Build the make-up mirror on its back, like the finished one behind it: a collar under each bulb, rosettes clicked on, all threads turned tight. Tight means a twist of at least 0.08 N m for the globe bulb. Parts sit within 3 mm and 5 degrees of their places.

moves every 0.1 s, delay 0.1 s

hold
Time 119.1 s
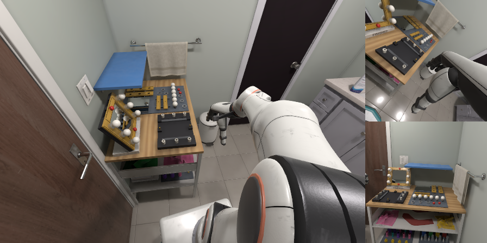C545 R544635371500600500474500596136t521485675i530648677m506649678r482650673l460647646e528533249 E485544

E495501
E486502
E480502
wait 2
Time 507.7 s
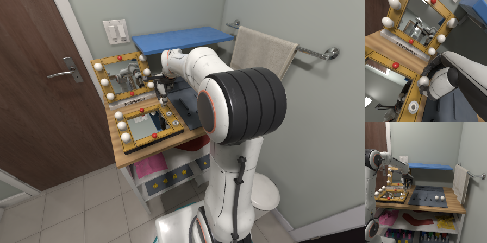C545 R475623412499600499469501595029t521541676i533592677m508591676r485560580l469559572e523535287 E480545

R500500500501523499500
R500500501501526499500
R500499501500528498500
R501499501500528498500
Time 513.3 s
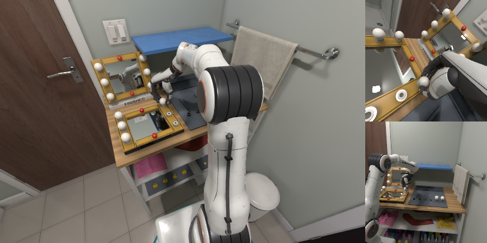C545 R475623412500600499417500556029t522540676i534590678m509590677r486557587l470557578e524538298 E480545

R500499498501527499500
R500499499501524499500r499501496l500501497
R500499499501524499500
R500499499501524499500
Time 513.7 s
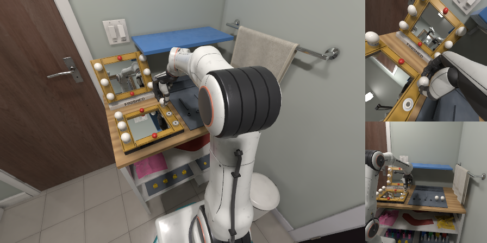C545 R475623412500600499443501582029t522540676i534590678m509590677r486558583l470558575e523536291 E480545

R500499499501523499500r500502498l500501498
R499499499501523499500
R499499499500523499500
R500499500500524499500
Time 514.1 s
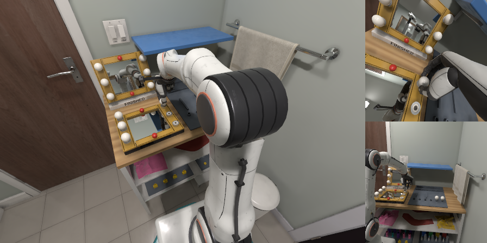C545 R475623412499600500479500598029t522540676i534590678m509590678r486560580l469559572e522535287 E480545

R500500500500526499500
R500499500500528499500
R500499500500530499500
R500499500500536499500
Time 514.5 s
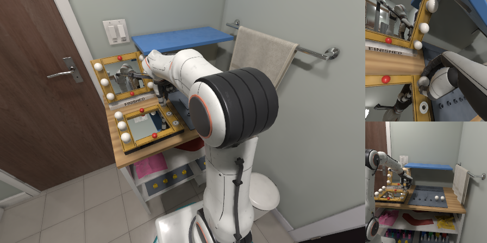C545 R476623412499600499514501599029t522540677i534590678m509590678r486560580l469559572e519535288 E480545

R500499500500542499500
R500499501500544498500
R500499501500545498500
R501499501499541499500t501512497i499495499m500495498
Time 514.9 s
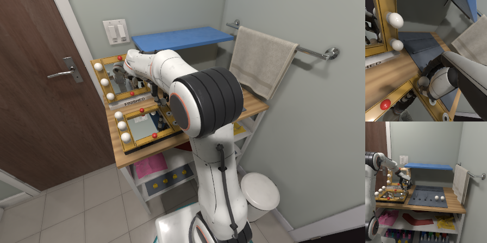C545 R476624412499600500567500574029t522540677i534590678m509590678r486560580l469559572e511540297 E480545

R501499501499535499500t501500500i500501500m500499500
R501499501499525499500t500499500m500501500
R501499500499512500500t501499500i500502500m500502500
R501499500t501499500i500502500m500502500
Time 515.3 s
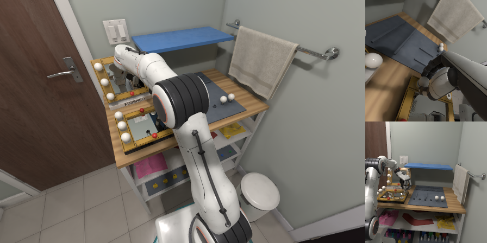C545 R476624412500600500595500530033t521537677i534591678m509591678r486560580l469559572e501549310 E480545

Rt501498500i500503500m500503500
Rt500493500i500508500m500510500r500500504l501498504
Ri500508500m500508500r500498505l500498504
Rt500497500r500496506l501497508
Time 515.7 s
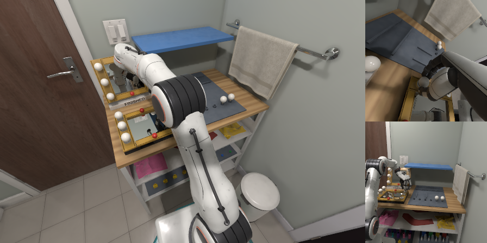C545 R476624412500600500596501528045t522532677i534598678m509599678r486560582l469558574e501550312 E480545

Rr500498508l500499505
R501499499500493500500t500501500l501500505
R501499500500481500500r500501505l501500502
R501498499501469500500r500500503l501500502
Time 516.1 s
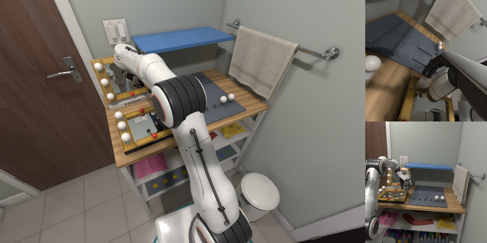C545 R476624412500600499593500536049t522531677i534601678m509602678r486557591l469556581e503547308 E480545

R501498499501462500500r500500503l500500502
R501499499500457501500l500500502
R500499499500455501500l500499502
R500498498501455502500
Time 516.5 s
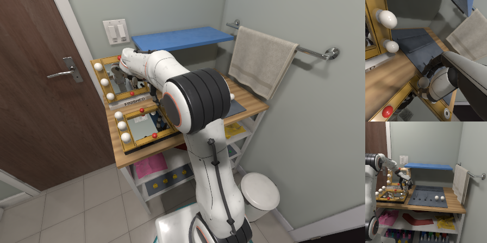C545 R476624413501600498558501582049t522531677i534601678m509602678r486557594l469556584e513538295 E480545

R500498498501461502500
R501498499501468502500
R501499499501471502500
R501498499501473502500
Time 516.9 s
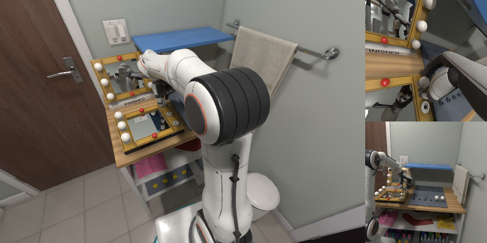C545 R475624412501600498511501599049t522531677i534601678m509602678r486557594l469555585e519535289 E480545

R501498499501476501500
R501498500501477501500
R501499499500477502500
R502499499500477502500
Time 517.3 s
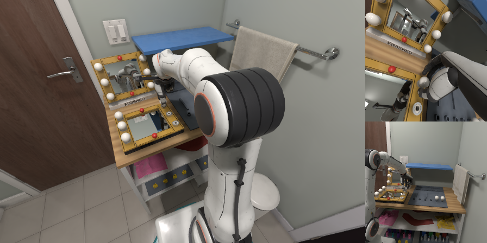C545 R475624412501600499468501595049t522531677i534601678m509602678r486557594l469555585e523535288 E480545

R501498500500477501500
R501498500500477501500
R500499499500476502500
R500499499500475502500
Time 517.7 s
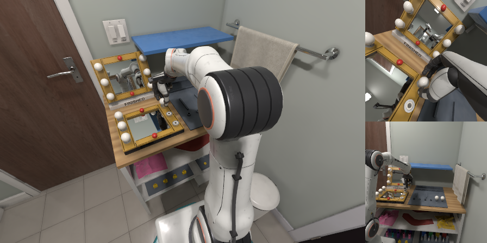C545 R475624412501600500441501581049t522531677i534601678m509602678r486557594l469555585e523536291 E480545

R501499500500472501500
R501499500499468501500
R501499499499465501500t500503500i500498500m500498500
R500500499499462501500t500504500i500499500r500500499
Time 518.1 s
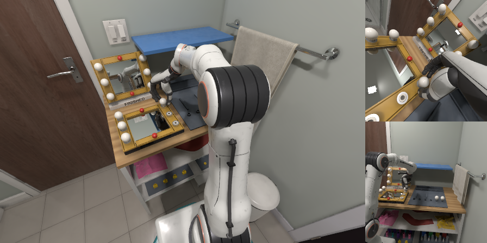C545 R475623412501600501413501549049t522531677i534601678m509602678r486557594l469555585e524539301 E480545

R501499499499458501500t500510498i500496499m500495498r500500497l501501498
R501500499498460501500t500505500i500496500m500495500r499500500l501500500
R501500499498465501500i500491500m500491500r500500501
R500500499498477500500t499497501i500490501m500491501
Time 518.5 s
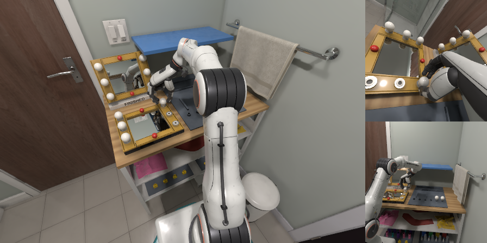C545 R475623412500600501401500485037t522538676i534597678m509596677r486557593l470556584e522552321 E480545

Rt500505499i500499500m500499500r500500499
R500499499499506500500t501515497i499498499m500497498r500500496l500501497
R501500499499520500500t502523494i499494497m500494496l501500496
R500499499500531500500t502521494i499492497m500491496r500500496l501501496
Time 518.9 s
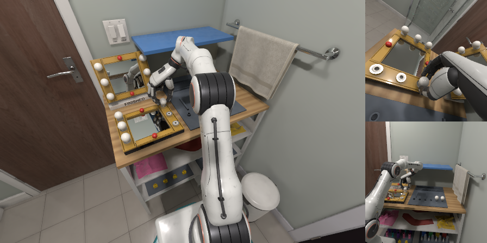C545 R476624412500600500402500479030t521541676i533592678m509592677r486557591l470556583e522551320 E480545

R499499499500539500500t502521494i499490497m500489496r500500496l501501496
R499498499501542500500r500500496
R499498499502540500500m499490497r500501496l500501497
R499498499502537500500i498491498r500501496l500501497
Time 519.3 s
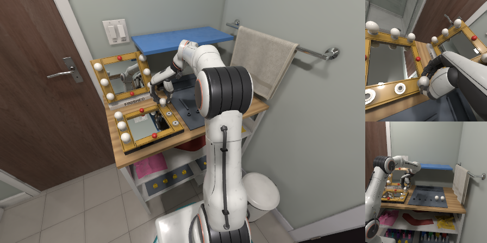C545 R476624412501600498407501536028t522541676i534591677m509591677r486557586l470557578e524540304 E480545

R500498499502533501500
R500499499502528500500r499501496l500501497
R500499500502525499500
R500499500501524499500
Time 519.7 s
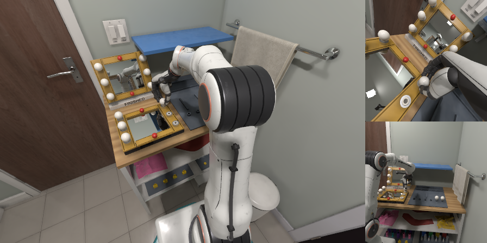C545 R475624412500600499433501575028t522541676i533591677m508591677r486558582l469558574e523536293 E480545

R500499500501524500500r500502498l500501498
R500499500501524499500
R500499500501523499500
R500499500501522499500
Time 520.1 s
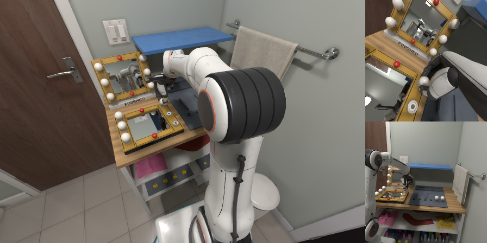C545 R475624412500600499464501593028t522541676i533591677m508591677r486560579l469560572e523535288 E480545

R500499500501522499500
R500499500501525499500
R501499501500527499500
R501499501500528499500
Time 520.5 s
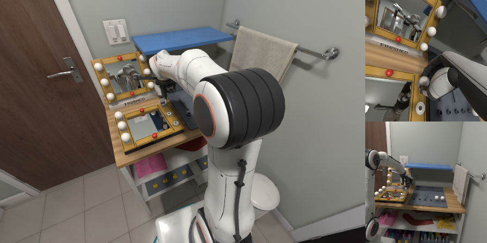C545 R475624412499600499500501600028t522541676i533591678m508591677r486560579l469560572e520535288 E480545

R501499501501530499500
R501499501501537498500
R501499501500543498500
R502499501500545499500
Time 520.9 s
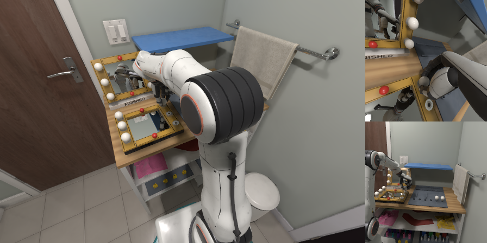C545 R475624412499600500542500591028t522541676i533591677m508590677r486560579l469560572e516537292 E480545

R502499501500544499500t500520495i499493498m500493497r499501500
R502499501499540499500t500509498i500497499m500497499r500501500
R502499501499534499500t501500500i500501500m500501500r500499500
R502499500499523499500t501499500m500501500r500499500
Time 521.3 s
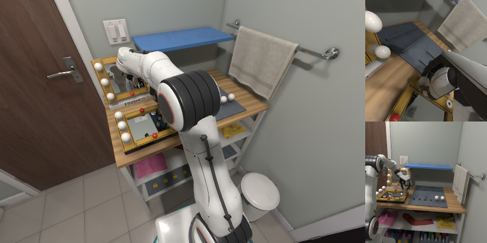C545 R476624412499600501591501541030t521540677i533591677m508591677r486561579l469560572e503548309 E480545

R502499500499509499500t501499500i500502500m500502500
Rt501499500i500503500m500502500
Rt501498500i500505500m500504500
Rt501493499i500508500m500508500r500499506l501498505
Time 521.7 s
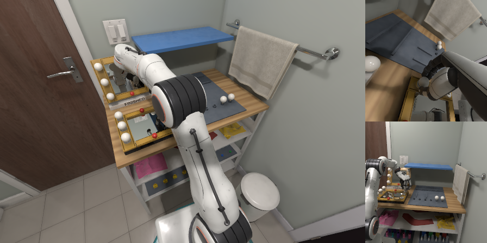C545 R476624412500600500596500528035t521537677i533593677m508593677r486559580l469560572e501550311 E480545

Rt501493499r500499505l500498504
R501499499t500496500r500498510l501497508
Rm501502500l500499505
R501499499500491500500r500499506l500500504
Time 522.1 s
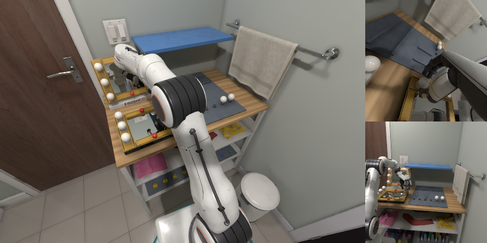C545 R476624412500600500596500528049t522530676i533601677m508600677r486558586l469557577e501550311 E480545

R501499499500479500500t500501500r500500503l501500502
R501498499500468501500r500500503l501500502
R500498499500460501500l501500502
R500498499501456501500l500500502
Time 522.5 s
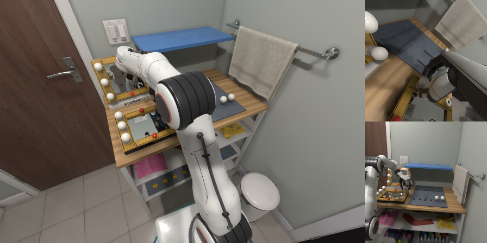C545 R476624413500600499584500554049t522531677i533601677m509601677r486557593l470556582e506544304 E480545

R500499499501455501500l500499502
R501499499501457501500
R501498498501463502500
R500498498501469502500
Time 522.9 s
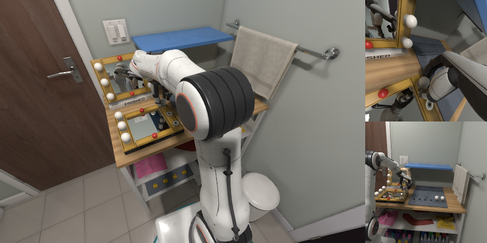C545 R476624413501600498533501595049t522531677i533601677m509602677r486557594l469556585e516537292 E480545

R500498499501472502500
R501498499501474502500
R502498500501476502500
R501498500501477501500
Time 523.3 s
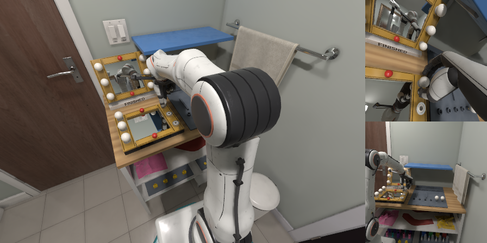C545 R475624412501600499484501599049t522531677i533601677m509602677r486557594l469555585e522535287 E480545

R501499499500477501500
R501499499500477501500
R501499500500477502500
R501498500500477502500
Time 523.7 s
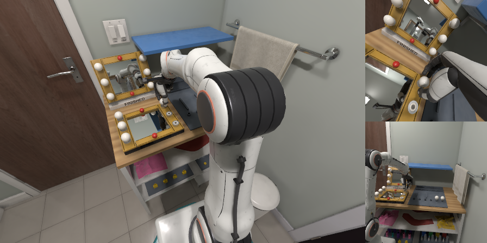C545 R475624412501600500454501589049t522531677i533601677m509602677r486557594l469555585e523535289 E480545

R500499499500476501500
R500499499500475501500
R501499499499472501500
R501499499499467501500
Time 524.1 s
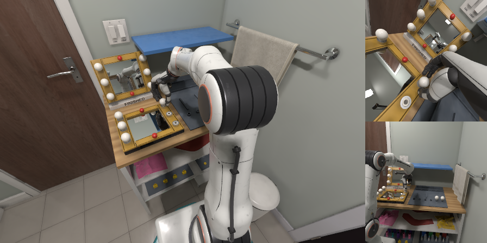C545 R475624412501600501422500562049t522531677i533601677m509602677r486557594l469555585e524538298 E480545

R500499500499465501500t500503500i500499500m500497500
R500499500499461501500i500501500m500499500
R501499499498458501500t500501500
R500500499498461501500t499505500i500495500m500495500
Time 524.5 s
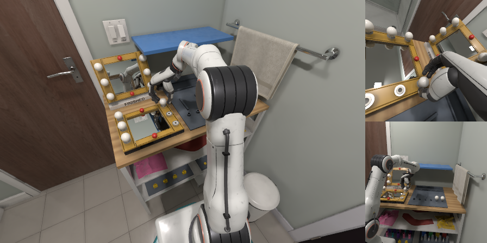C545 R475624412501600502401501511046t522534676i533601677m509600677r486557594l469555585e523546314 E480545

R500500499498467501500t499510500i500490500m500489500
R500499499498480500500t500511500i500490500m500489500
R500500499498494500500t500498500i500491500m500496500
R500500499499509500500t500503499i500501500
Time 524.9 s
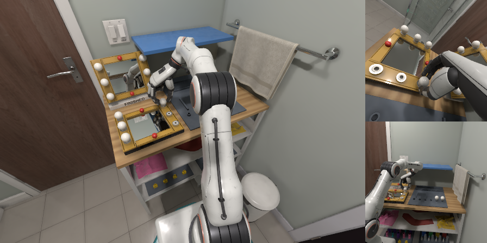C545 R475624412500600501404500471033t522538677i534593678m509592678r486557594l469555585e521554324 E480545

R500500499499522500500t501513497i499498499m499496498r500501497l501500498
R501499499500533500500t502522494i499495498m499492497r500500496l501501496
R500499499501541500500t502524493i499491497m499490496r500500496
R500499499501542500500m500490496r500500496l501501496
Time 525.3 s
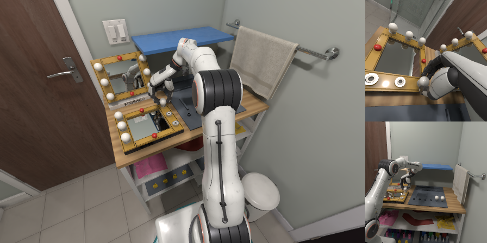C545 R475624412501600499400501500030t521540676i533592678m509591677r486557591l470556583e523548316 E480545

R500498499501539500500i499491498r500500496l501501497
R499498499502536500500t503522494r500500496l501501497
R499498499502532500500r500501496l500501497
R500498499502528500500
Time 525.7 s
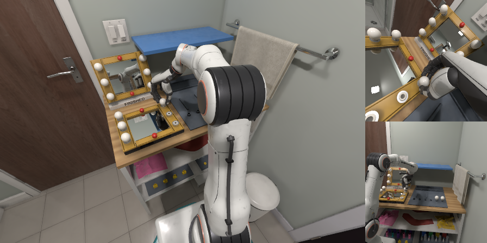C545 R475624412500600498421501561029t521541676i534592678m509591677r486557586l470557578e524537297 E480545

R500498499502525499500r499501496l500501497
R500499500501524499500
R500499500501523499500r499501497l500501497
R500498500501523499500
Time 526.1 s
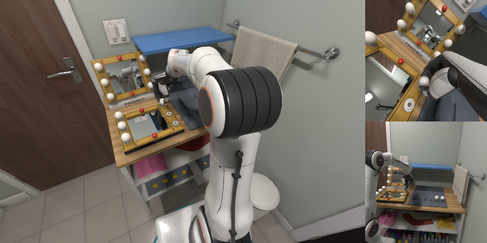C545 R475624412499600499450501586029t521540676i534592678m509591677r486558582l469559574e523535290 E480545

R500499500501523499500r500502498
R500499500501523499500
R500498500501523499500
R500499500500525499500
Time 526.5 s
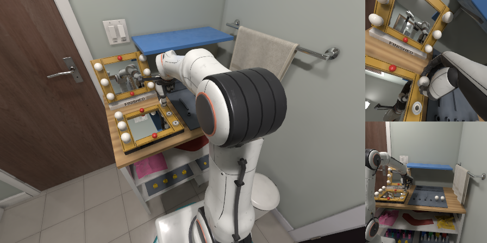C545 R475624412499600499482501598029t521541676i534592678m509591677r486560580l469559573e522535287 E480545

R500499500500527499500
R501498500501528499500
R501498501501532498500
R501498501500539498500
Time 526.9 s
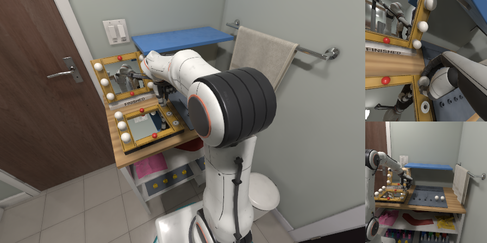C545 R476624412499600500523500597029t521541676i534592678m509591677r486560580l469559573e517536290 E480545

R501498501500544499500
R502498501500545499500
R502498501499543498500
R502498501499538498500
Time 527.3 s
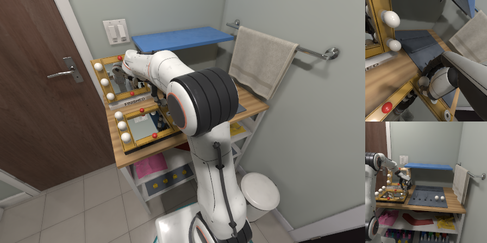C545 R476624412499600500578501563029t521540676i534591678m509590677r486560580l469559573e507543303 E480545

R502498500500532499500
R503498500500520499500t506523494r499501499
R503498500
hold
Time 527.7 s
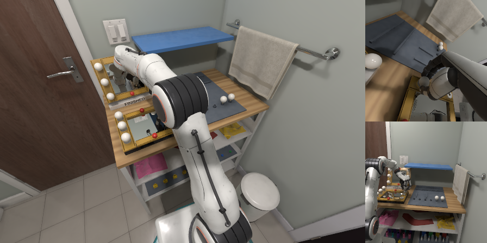C545 R476624412500600501596500529029t519540676i534591678m509591677r486560580l469559572e501549310 E480545

hold
Rt504513497i499495498m500495498
R503498500500500500500t500501500i500499500m500499500
Rt500499500i500501500m500501500
R503498500500499500500t500499500i500502500m500502500
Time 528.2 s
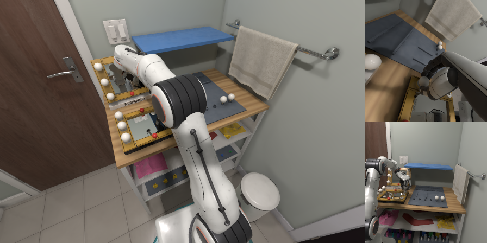C545 R476624412500600500596500529032t519538677i534591678m509591678r485560579l469559572e501549311 E480545

R502498500500491500500t500499500i500503500m500503500
R501499499500482500500t500502499i500501500m500501500
R501499499500473500500t500498499i500505500m500505500r500499501l500499501
R501499499500468501500t502503499i499499500m500498500r501497514l501496512
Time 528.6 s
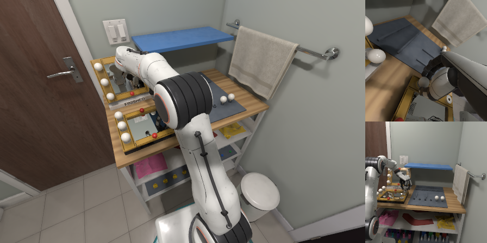C545 R476624412500600500588500547036t519536677i534594678m509593678r485560579l469559572e503547307 E480545

R501498499500470501500t502501500i499497500m500496500
R501498499501477501500t502500500i500497500m499496500
R500499499501487501500i500497500m500495500
R501499499501498500500i500497500
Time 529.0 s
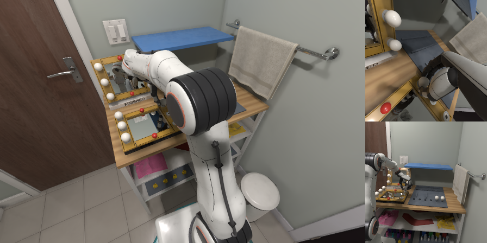C545 R476624413500600499563500578034t521536676i534592678m509590678r486557593l470555584e511539297 E480545

R501499499501509500500m500500501
R500499499500518500500t500501500i500501500m500500499
R500499499500527500500t501509498i500498499m499496498r500500499l500501499
R501499499500532500500t501517496i499494498m499491496r500500496l501501496
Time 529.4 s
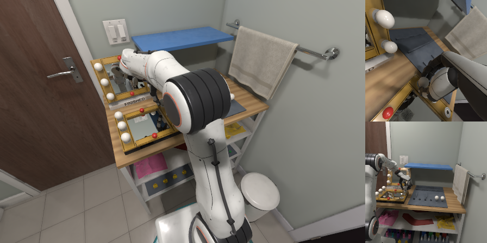C545 R476624412500600500580500560033t521536676i534590677m509590678r486557593l470555584e507543302 E480545

R500499499500530500500t503522495i499491498m499488496
R501499500500524500500m500490496r499500496l501501496
R501499499499513500500t509521495i498491497m500489496r499500496l501501497
R501499499499505500500t511521495r500501496l501501497
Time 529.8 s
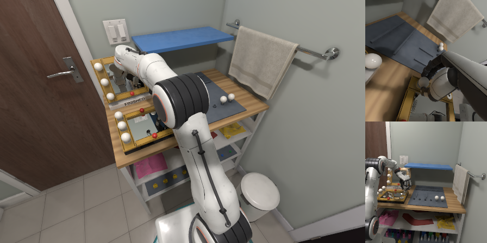C545 R476624412500600501595500530029t515538675i534589677m509589677r486557588l470557580e502548309 E480545

Rr500501496l500501497
R501499500t512521495r500501496l500501497
Rt509516497i498493498m499492497
Rt503505499i500498499m500497499r500500501l501499501
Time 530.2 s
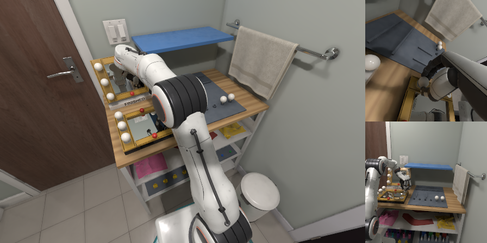C545 R476624412500600500596500529029t515538676i534589677m509588677r486558583l470558575e501549311 E480545

Rt500499500i500501500m500501500r500500503l501500502
Rt500499500i500501500m500501500l501500502
Rt500499500i500502500m500502500r500500501
Rt501498500i500502500m500502500
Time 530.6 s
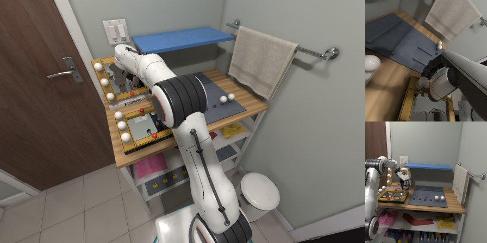C545 R476624412500600500596500529033t514536676i534591677m509590678r486558586l470558577e501549311 E480545

Rt502495500i500506500m500508500r500500501l500499501
Rt504494501i500507501m500509500r500500503l500499502
Rt505497501r500499506l500499502
Rt504501500r500498504l500499502
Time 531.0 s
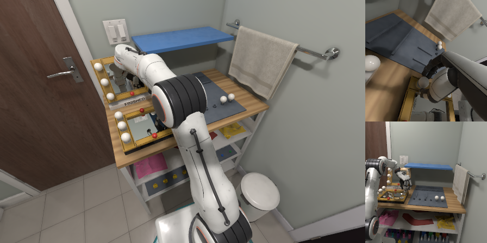C545 R476624412500600500596500528047t518531676i534598678m509599678r486558589l470557579e501550311 E480545

R501497499t503502500i500502500m500501500r499500503l500500502
R501487499m500501500r499500502l500500502
R501477500500499500500l500500502
R504476499499494500500r500500502l500500502
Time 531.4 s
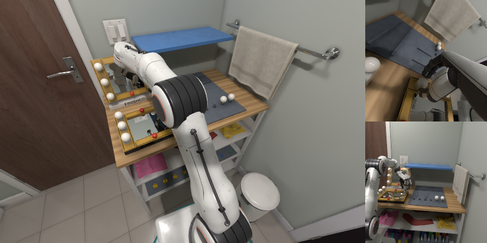C545 R476620412500600500596500529047t521532676i534600678m509600678r486557593l469556582e501549311 E480545

R508481499498488501500l501500502
R513484500497484502500
R517484501496482502500l501499501
R522486502496481502500
